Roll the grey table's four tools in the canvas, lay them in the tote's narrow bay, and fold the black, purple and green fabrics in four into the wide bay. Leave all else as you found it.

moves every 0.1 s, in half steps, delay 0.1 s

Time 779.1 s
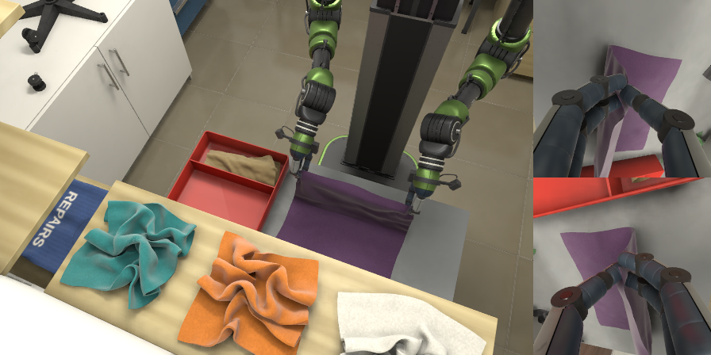C561 R505753396490596474544527585000t500496646i512504648m488505647e528710512 L581753367490596474476473407000t500506646i512496647m488496648e645710466

R482480457509502495500 L484480457508496497500
R482504457511502496500 L482502457511498496500
R484522459513502496500 L484524457513498496500
R484534459513502496500 L484534459513498496500
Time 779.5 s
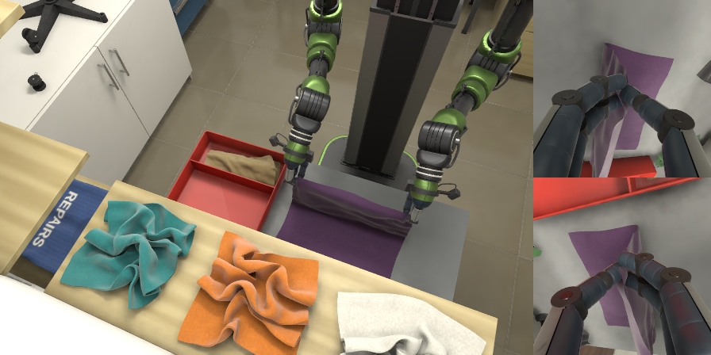C561 R501751389492598481547521586000t500495646i512504648m488505647e527713501 L578751359493598480476479405000t500506646i512496647m488496648e638713457

R485536461513502496500 L485538461513498496500
R485538463511502496500 L485538463513498496500
R485538463511500496500 L485536461511498496500
R485538463511500496500 L485538461511500496500
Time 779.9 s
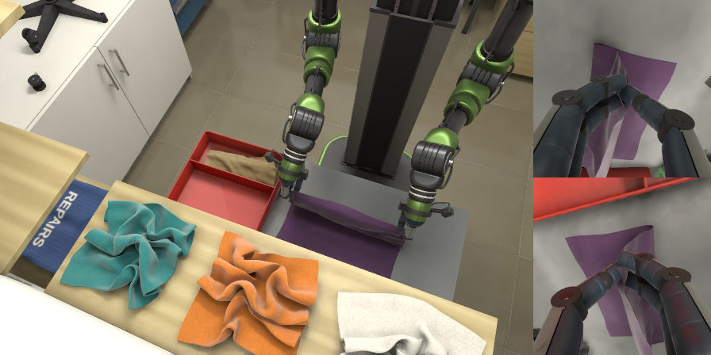C561 R499758382495599488548513587000t500495646i512504648m488505647e526714489 L575758352495599488477487403000t500506646i512496647m488496648e631714448

R485538461513500496500 L485538461511500496500
R485538461513502496500 L485538463513500496500
R484538461513502496500 L485538463513498496500
R483538463511500496500 L487538462513498496500
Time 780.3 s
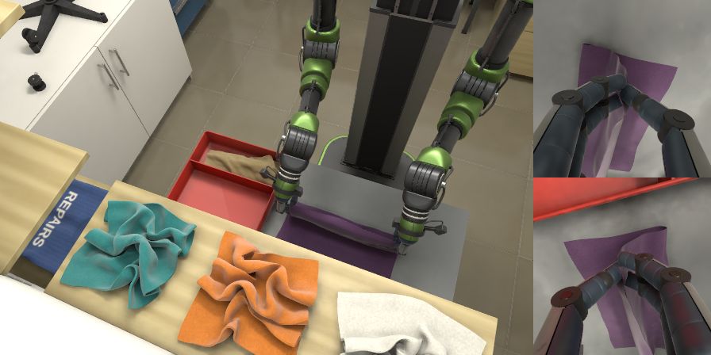C561 R496765375498600496549504587000t500495646i512504648m488505647e524714478 L572765345498600496477495403000t500506646i512496647m488496648e625714439

R485538463511500496500 L487538462511500496500
R485538463511500496500 L485538461511500496500
R485536461511500496500 L485538463511500496500
R485538461511500496500 L485538463511500496500
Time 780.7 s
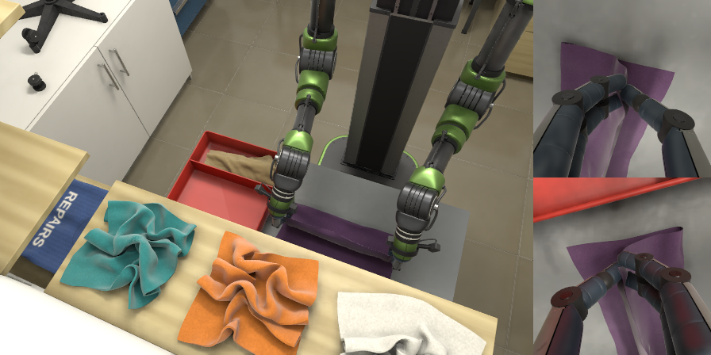C561 R493773368501600504549496587000t500495646i512504648m488505647e521713467 L570772338502600503477503403000t500506646i512496647m488496648e619713429

R485538461511500496500 L485538461511500496500
R485538463511500496500 L485536461511500496500
R484536461511500496500 L486536459511500496500
R484536461510500498500 L486536459510500498500
